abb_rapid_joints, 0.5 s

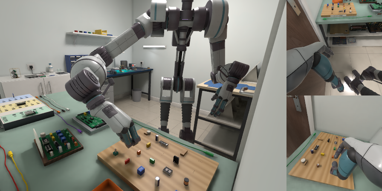R joints 47 43 -46 72 94 -64 -35, 693 -269 58, -26 24 -94, 67 74 0, 4, tips 24 41 133, 27 76 135, 9 55 93. L joints -22 19 5 138 37 -91 10, 256 187 50, -40 -26 -88, -91 25 34, 119, tips 21 14 152, 30 -130 154, 6 -130 154. Torso joints 569. Base. Camera 1132 -182 376, -95 -8 -31, -9 100 2
T_ROB_R: MoveAbsJ [47.3,43.3,-46.1,72.4,94.3,-63.8,-34.8], vmax, fine, tool0;
T_ROB_R: g_MoveTo 3.6;
T_ROB_R: Set_thumb [24.3,41.1,133.0];
T_ROB_R: Set_index [26.7,75.6,135.1];
T_ROB_R: Set_middle [8.8,54.6,93.0];
T_ROB_L: MoveAbsJ [-21.6,18.7,4.5,138.5,37.4,-91.2,9.7], vmax, fine, tool0;
T_ROB_L: g_MoveTo 119.0;
T_ROB_L: Set_thumb [21.4,13.6,151.9];
T_ROB_L: Set_index [29.9,-129.6,153.6];
T_ROB_L: Set_middle [5.8,-130.1,154.5];
Set_torso [569.3];
Set_base [0.0,0.0,0.0];

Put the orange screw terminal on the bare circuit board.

T_ROB_R: MoveAbsJ [49.8,38.7,-47.1,67.0,92.2,-63.7,-35.6], vmax, fine, tool0;
T_ROB_R: g_MoveTo 3.2;
T_ROB_R: Set_thumb [24.3,41.5,133.1];
T_ROB_R: Set_index [26.6,75.6,135.0];
T_ROB_R: Set_middle [8.8,54.8,92.5];
T_ROB_L: MoveAbsJ [-21.6,18.7,4.6,138.4,37.5,-91.2,9.7], vmax, fine, tool0;
T_ROB_L: Set_thumb [21.3,13.5,151.9];
T_ROB_L: Set_middle [5.7,-130.1,154.5];
Set_base [-0.1,-0.2,0.0];
